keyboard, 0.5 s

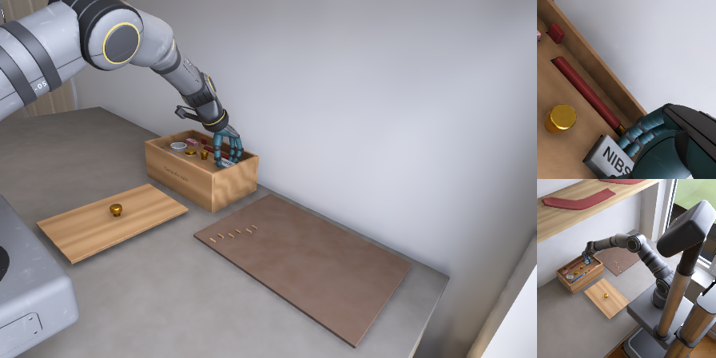R -80 376 810, 0 100 -10, 65 7 76, 32, tips 12 15 105, 18 59 106, 3 61 105. Base. Camera 472, 4 46 89, 100 -9 0

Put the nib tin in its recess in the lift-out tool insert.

> z8 thumb 0 -1 0 index 0 6 -1 middle 0 2 0
